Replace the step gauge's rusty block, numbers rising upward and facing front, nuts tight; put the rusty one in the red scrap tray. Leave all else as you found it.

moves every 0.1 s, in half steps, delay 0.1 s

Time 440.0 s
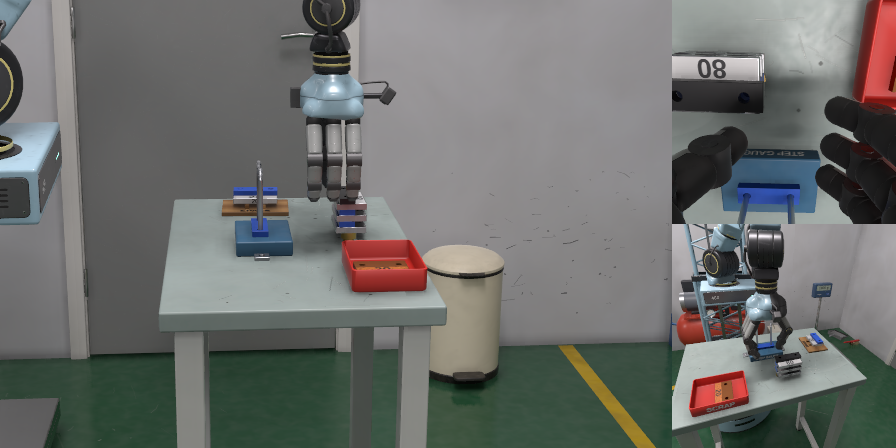C517 R500614686501600500506500400056t500460676i530539678m500539678r470538678e417463692

R436496623
R435496621
R435496621502500500500
R437494619502502500500e447502537
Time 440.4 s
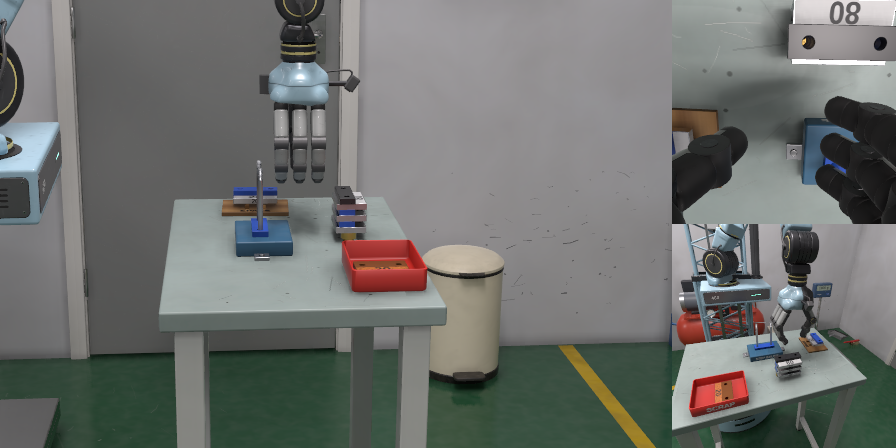C517 R486613712500600499505499400056t500460676i530539678m500539678r470538678e405462700

R441494612
R448498595
R461502573
R476512546
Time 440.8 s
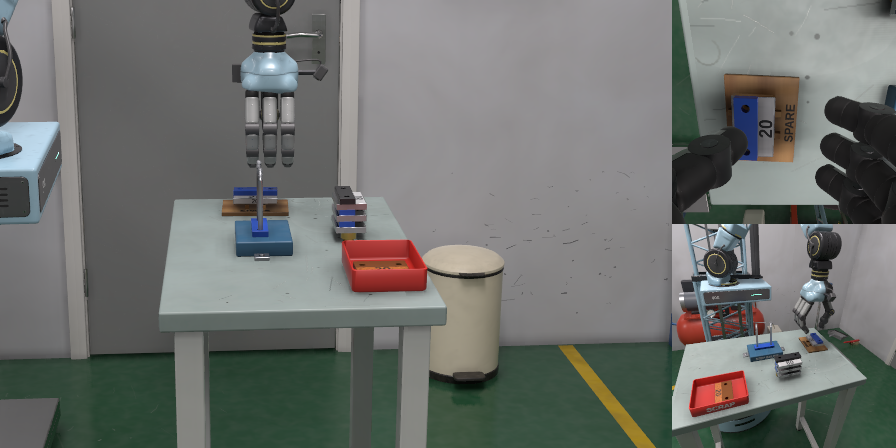C517 R474612735500600499504499400056t500460676i530539678m500539678r470538678e394463708

R486520526
R496518509
hold
hold
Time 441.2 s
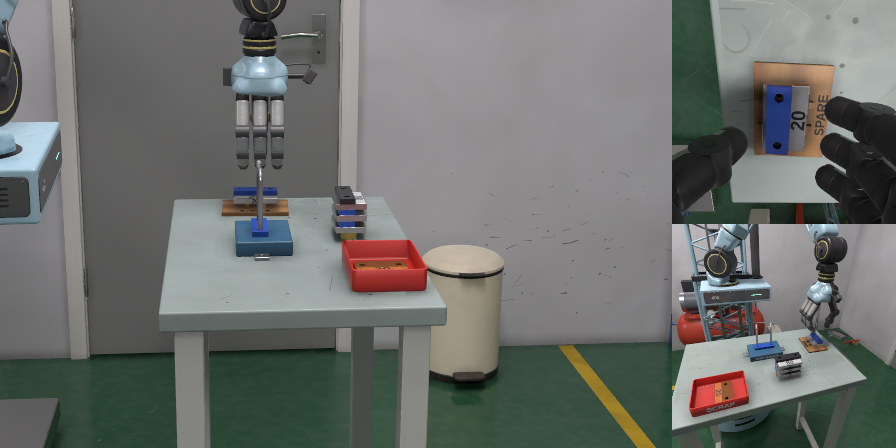C517 R470615742500600500505500400056t500460676i530539678m500539678r470538678e393465711

hold
hold
R492522498t500499500i500501500m500501500r500501500
R484546497500502500500t500495500i500505500m500504500r500505500
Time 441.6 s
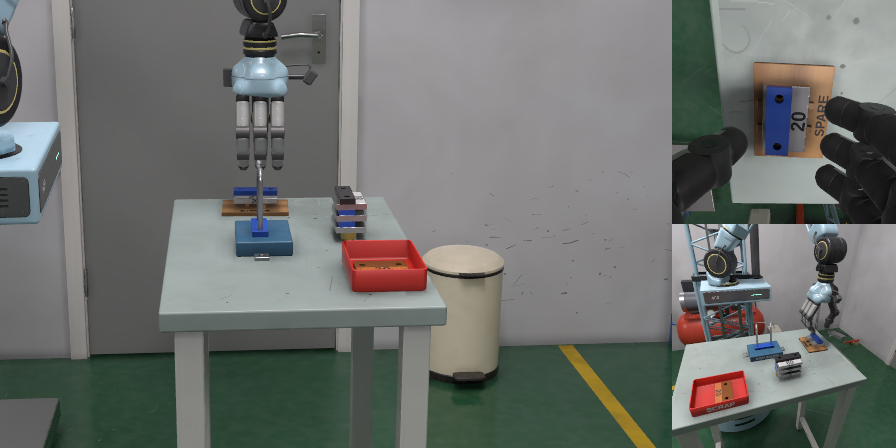C517 R470615742500600500505500400056t500460676i530539678m500539678r470538678e393465711

R486564497
R490566498m500504500
R496558499
R500546500
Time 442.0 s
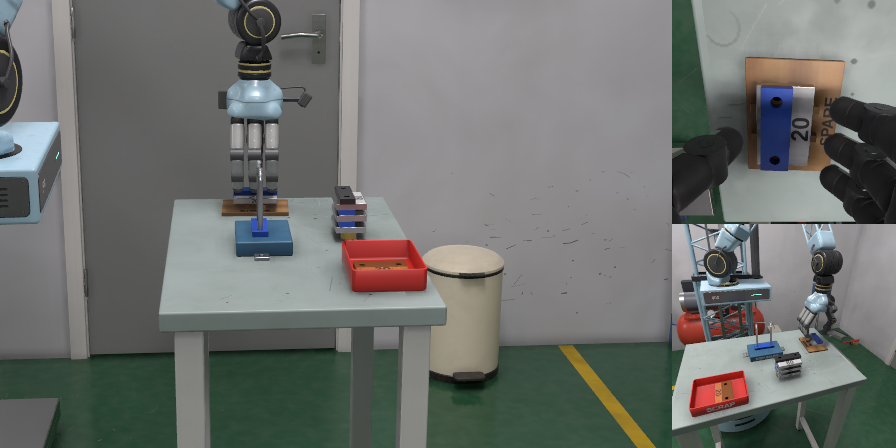C517 R468627741500600500504500400063t500456676i530543678m500542678r470542678e397469716

R500524500
hold
hold
hold
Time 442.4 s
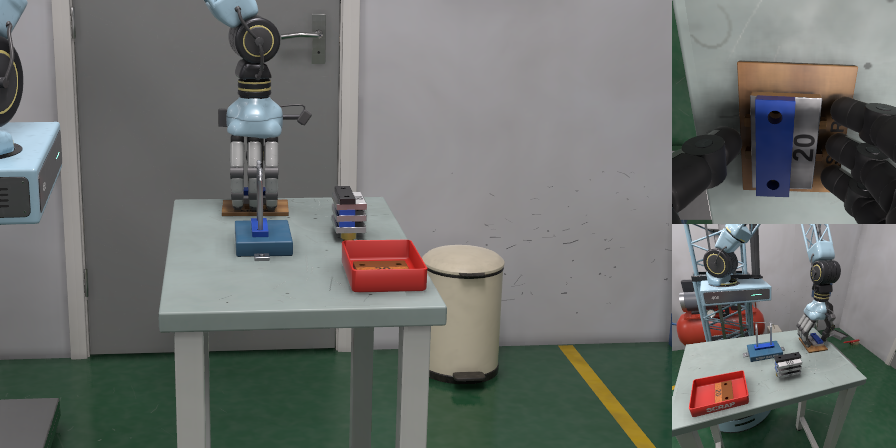C517 R468633741500600500504500400065t500455676i530543678m500543678r470543678e400472719

R500500500
Rt500504500i500496500m500496500r500496500
Rt500507500i500493500m500493500r500493500
Rt500511500i500490500m500490500r500490500
Rt500512500i500489500m500488500r500488500
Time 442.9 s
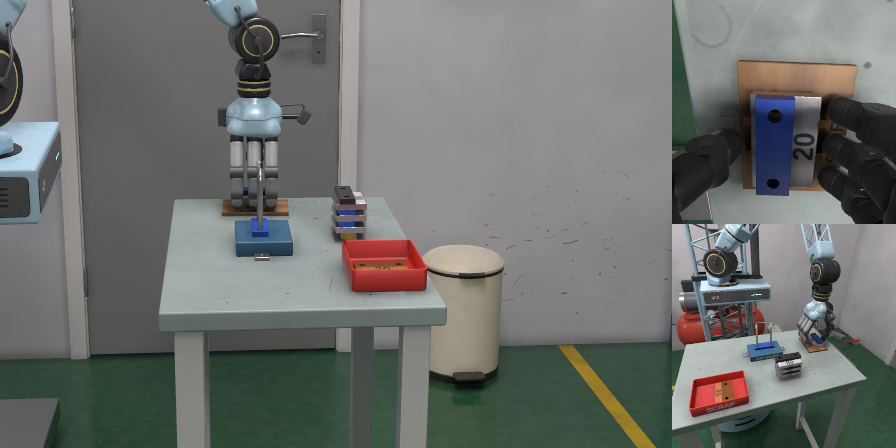C517 R468633741500600500504500400057t500459676i530539678m500539678r470539678e400472719

Rt500512500i500488500m500488500r500488500
Rt500504498i500498499m500498499r500498499
Rt500512496i500496498m500496498r500495498
Rt500519493i500493497m500493497r500492497
R500500500t500519494m500491497r500490497
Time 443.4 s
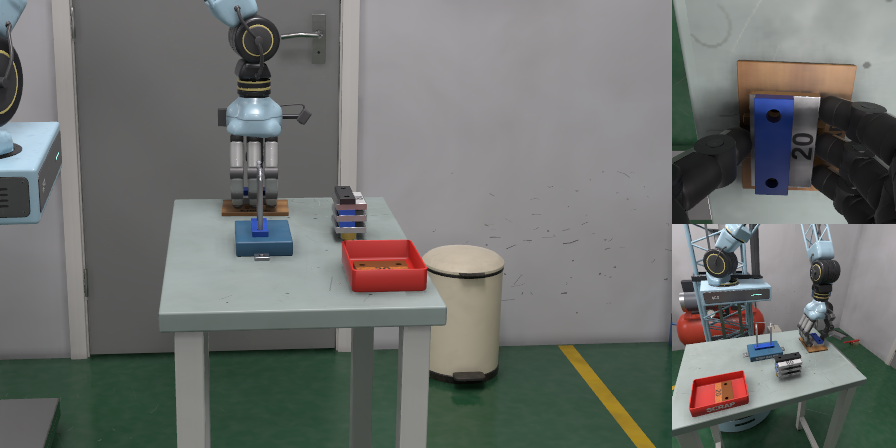C517 R468633741500600500504500400046t500464676i530533678m500533678r470534678e400472719

Rt500520494i500490498m500489497r500488497
R500488500500498500500
R500470498500494500500
R501448494500482500500
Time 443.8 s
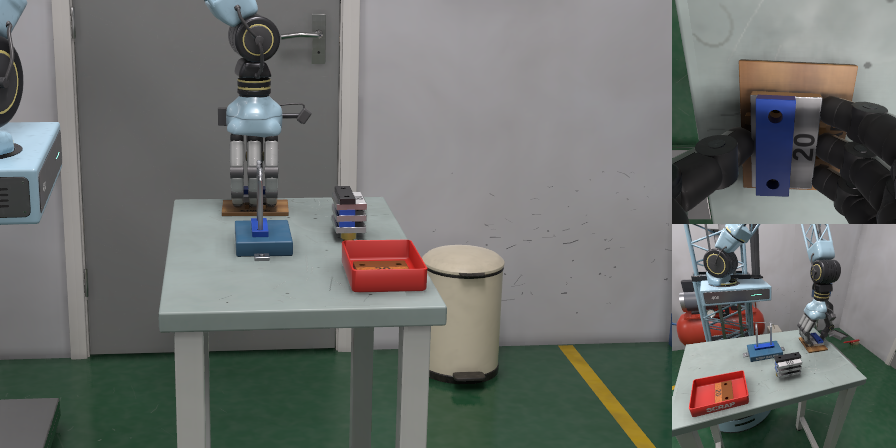C517 R468632741500600500505500400044t500465675i530533678m500533678r470533678e400472719

R501430486500468500500
R504422472500454500500
R504422452500446500500
R510432428500440500500
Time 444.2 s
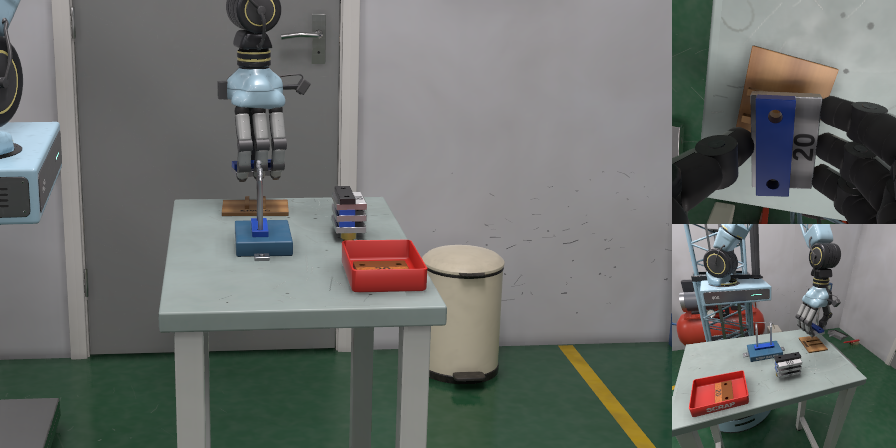C517 R468618737500600500531500405044t500465675i530533678m500533678r470533678e396464709

R510444408500436500500
R513452394500432502500
R515454387498428502500
R516456383498426500500
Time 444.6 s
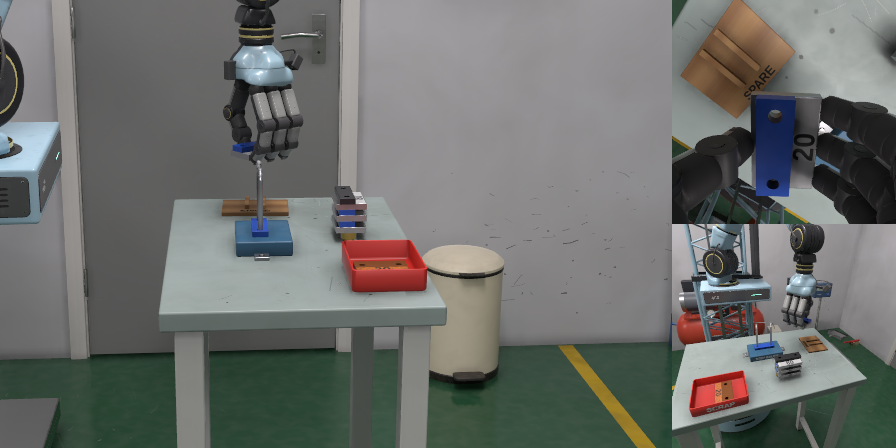C517 R470607718500600500571500430044t500465675i530533678m500533678r470533678e396455689

R513458384500428500500
R511460392500432500500
R511464404498440502500
R509468420498448500500
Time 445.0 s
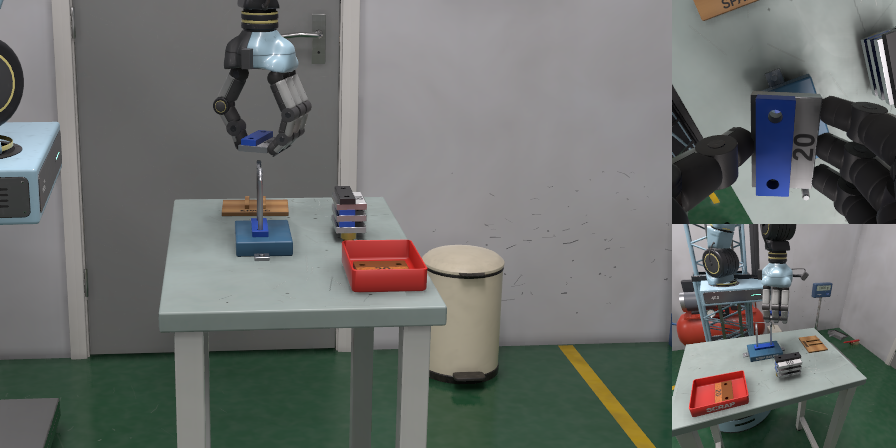C517 R473598694500600501597500474044t500465675i530533678m500533678r470533678e394449670

R508476434498458500500
R504490452498468502500
R504508472498476502500
R503516488498484500500
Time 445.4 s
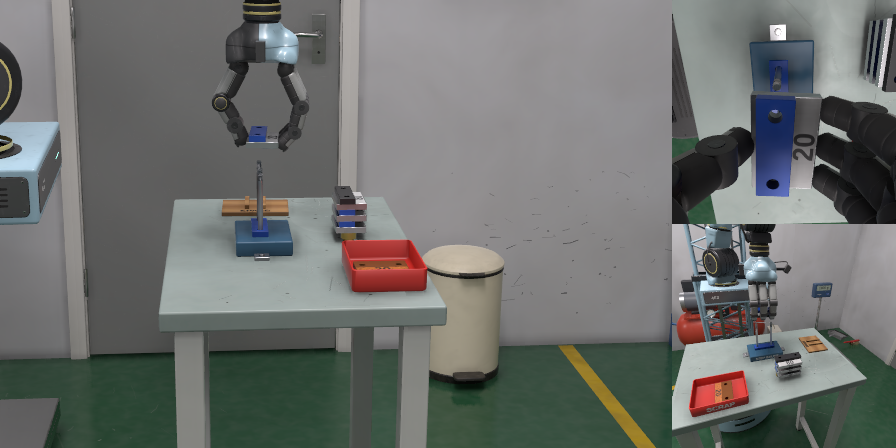C517 R475595682500600500600500503044t500465675i530533678m500533678r470533678e392447662

hold
R500498498
hold
hold
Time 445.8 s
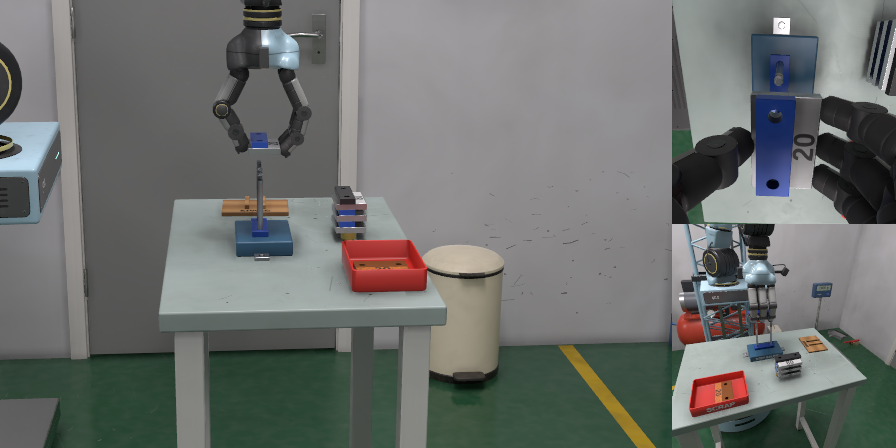C517 R475597681500600500600500508044t500465675i530533678m500533678r470533678e393447663

R501510506
R499522514
R500526518e518510529
R499520514500498500500
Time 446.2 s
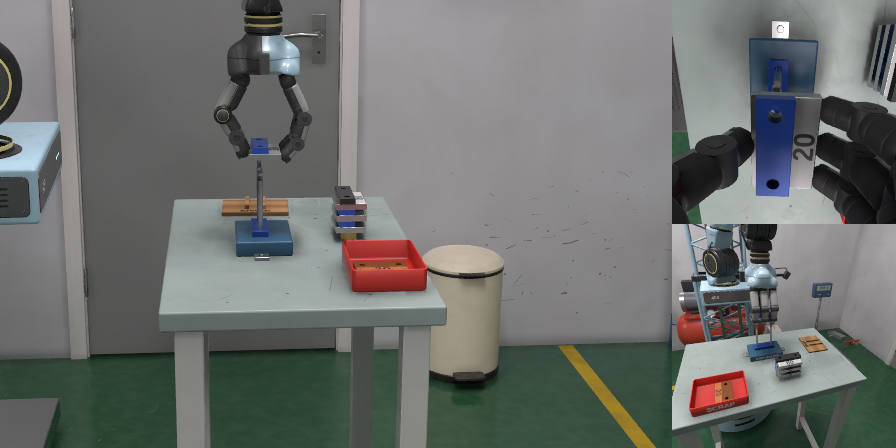C517 R475600683500600500600500507044t500465675i530533678m500533678r470533678e395448665

R498510508
hold
R500498500
hold
hold
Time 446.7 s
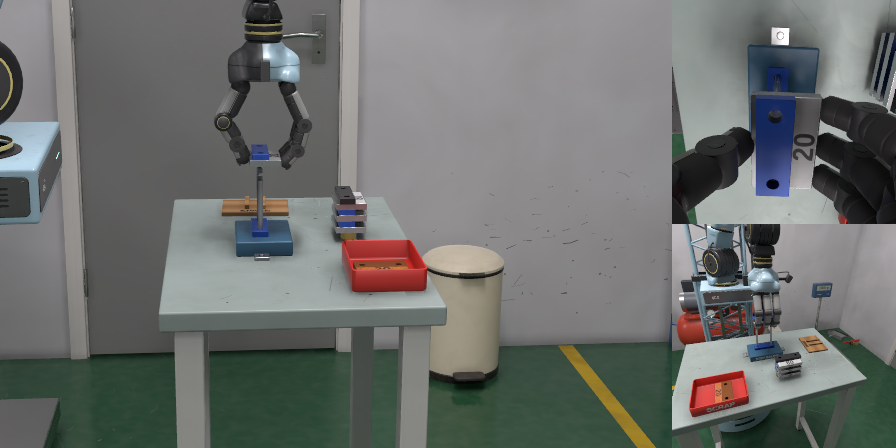C517 R475602684500600500600500508044t500465675i530533678m500533678r470533678e397449668

R500502500
R500506500
R500508500
R500508500
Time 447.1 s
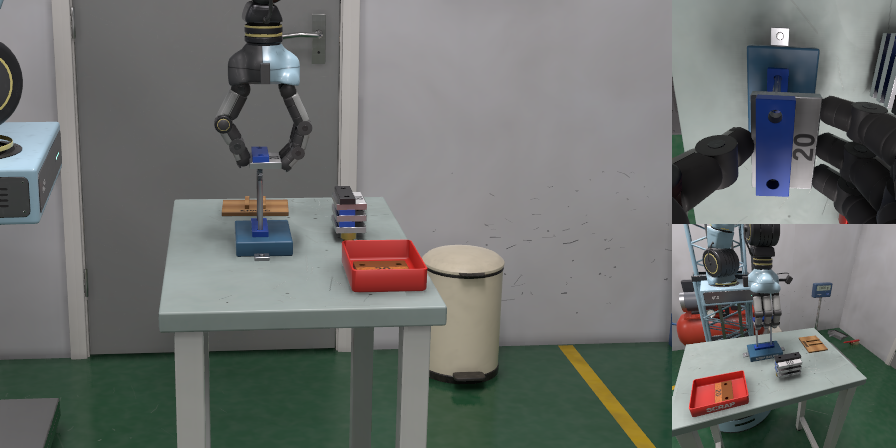C517 R475603684500600500600500508044t500465675i530533678m500533678r470533678e398449668

R500496500
hold
hold
R500498498
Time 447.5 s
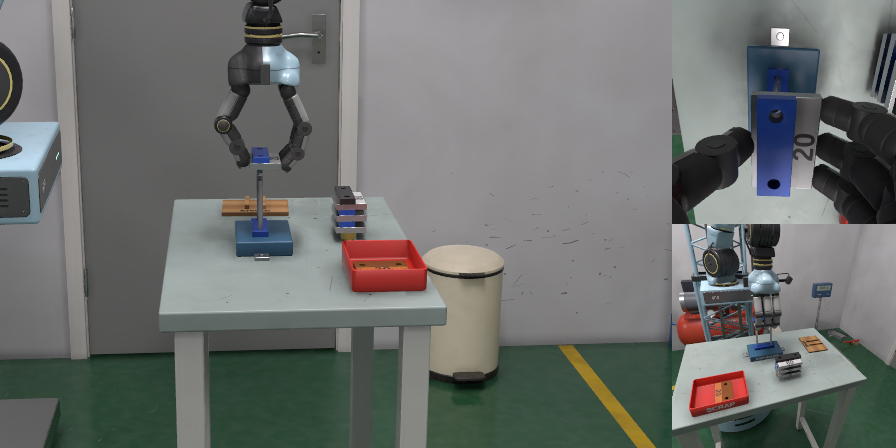C517 R475603684500600500600500508044t500465675i530533678m500533678r470533678e398449669

hold
hold
hold
R500502500
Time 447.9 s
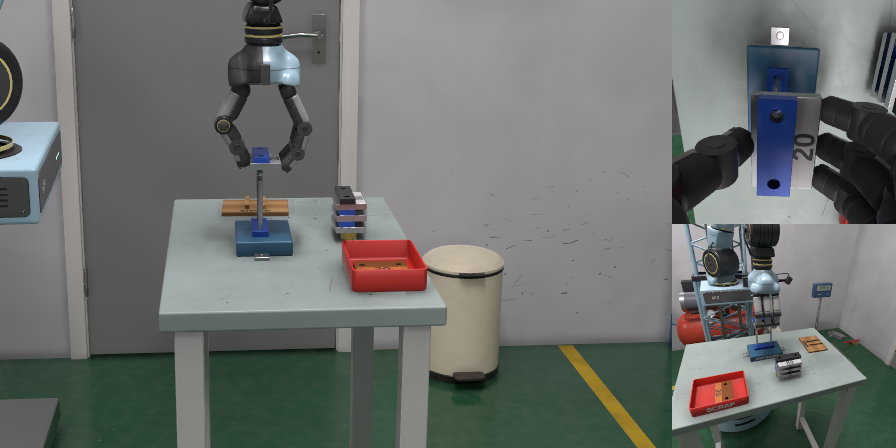C517 R475603684500600500600500508044t500465675i530533678m500533678r470533678e398449669

R500506500
R500508500
R500508500
R500508500
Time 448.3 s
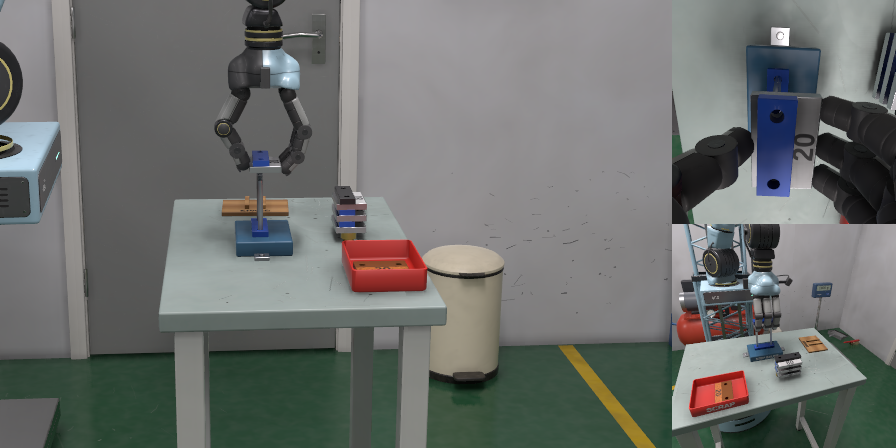C517 R475605684500600500600500508044t500465675i530533678m500533678r470533678e399449669

R500510500
R500508500
R500508500
R500508500
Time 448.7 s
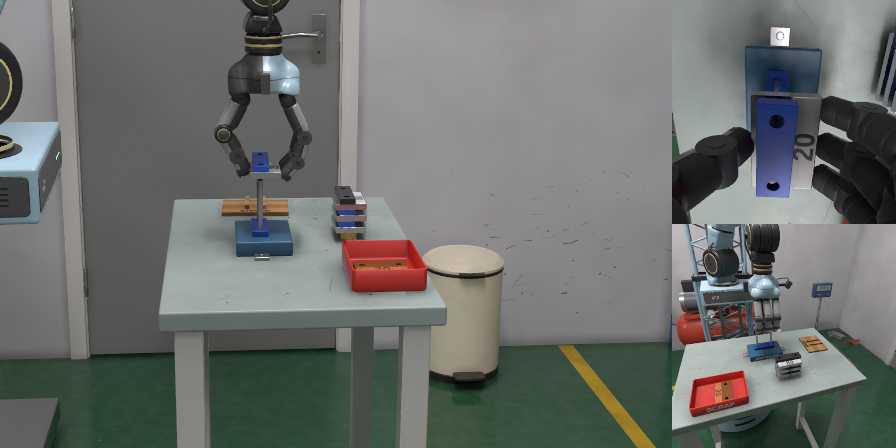C517 R475607684500600500600500508044t500465675i530533678m500533678r470533678e400450671

R500508500
R500504500
R500498500
hold
hold
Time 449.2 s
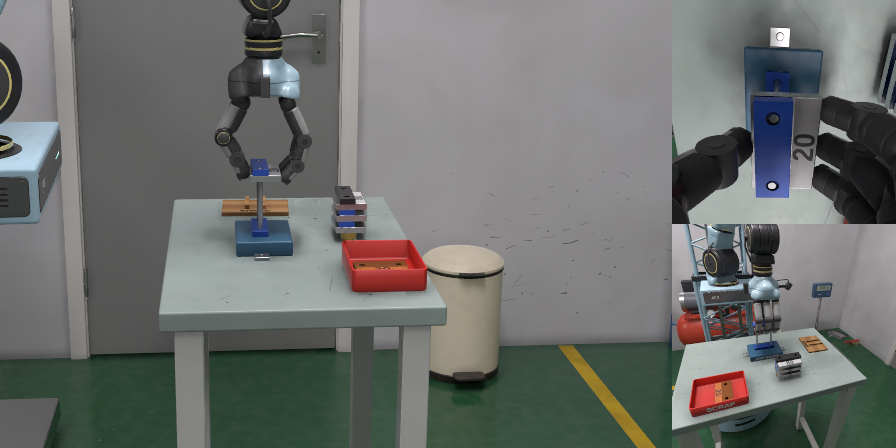C517 R475608684500600500600500508044t500465675i530533678m500533678r470533678e401450671

hold
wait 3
R498500498
hold
R499500496
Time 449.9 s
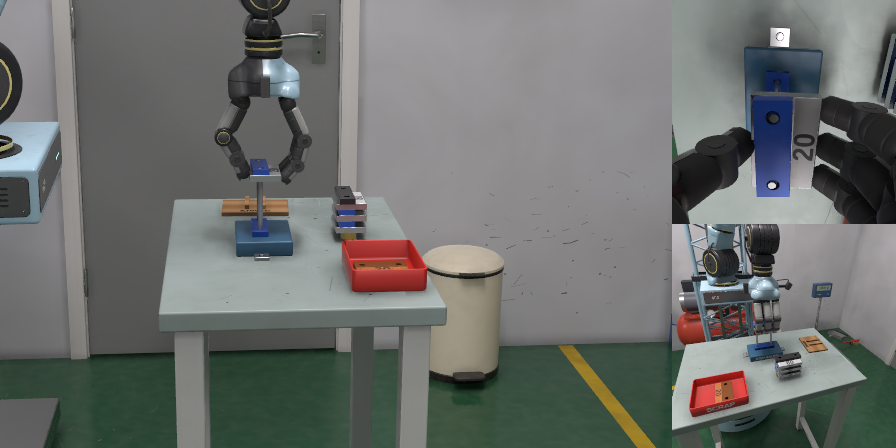C517 R475608684500600500600500508044t500465675i530533678m500533678r470533678e401450671

R502498498
R504498499
R504498501
R503498503
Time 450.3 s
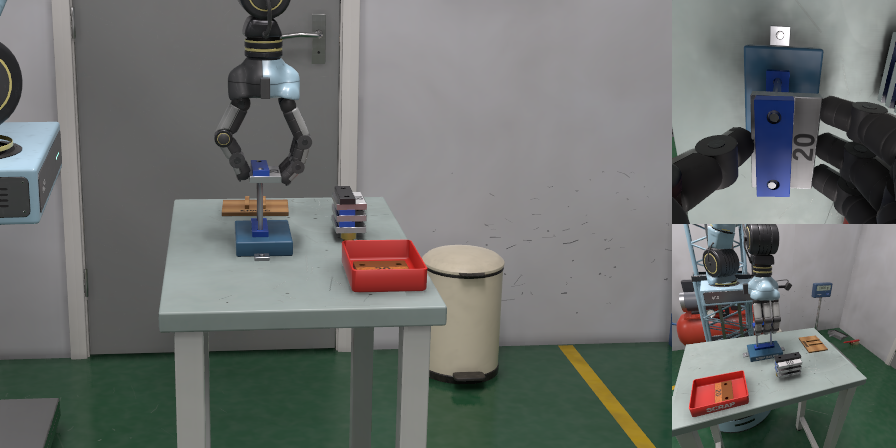C517 R475609684500600500600500508044t500465675i530533678m500533678r470533678e402451671

hold
R501496504
R499496504
R498498502
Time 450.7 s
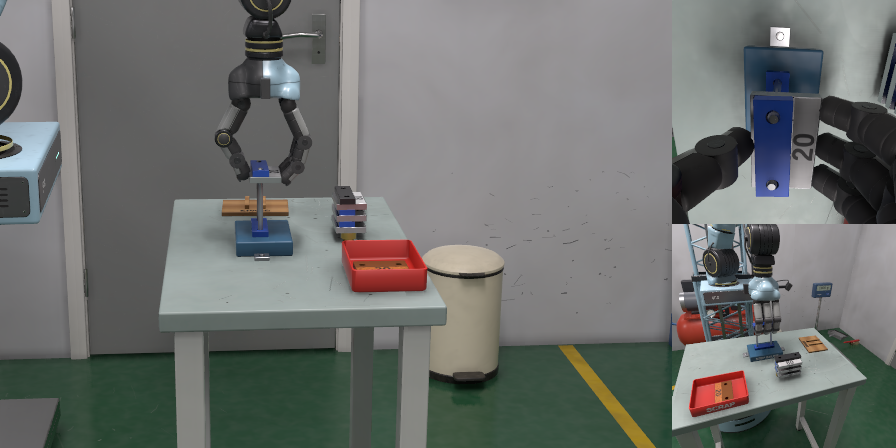C517 R475609684500600500600500508044t500465675i530533678m500533678r470533678e402451672

R498498500
R498498498
hold
R502498498t500519495i500489497m500490498
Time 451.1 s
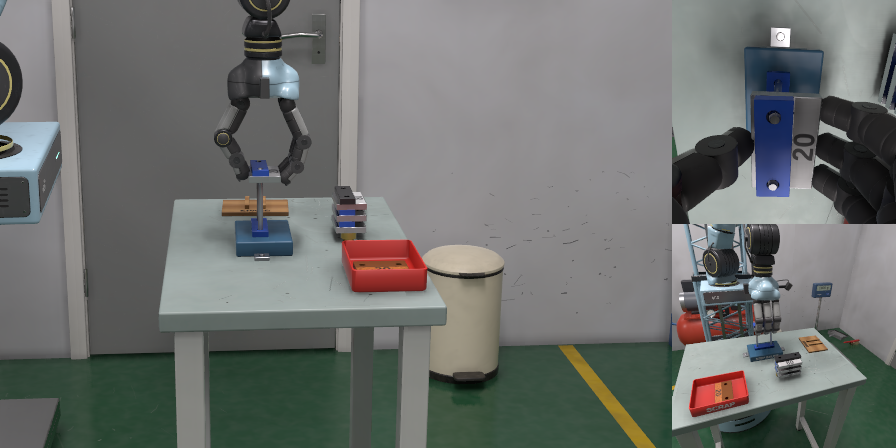C517 R475609684500600500600500508044t500465675i530533678m500533678r470533678e401451671

hold
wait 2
R500498500
R500500500
hold
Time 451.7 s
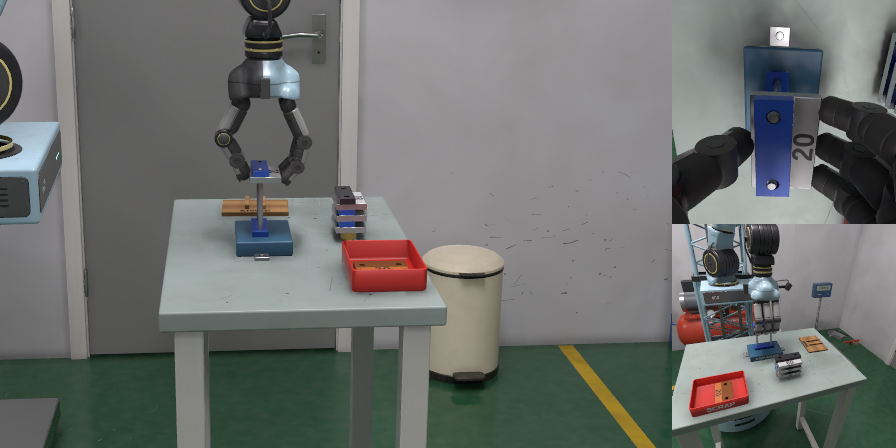C517 R475609684500600500600500508045t500465676i530533678m500533678r470533678e402451671

hold
hold
R500518500
R500540500
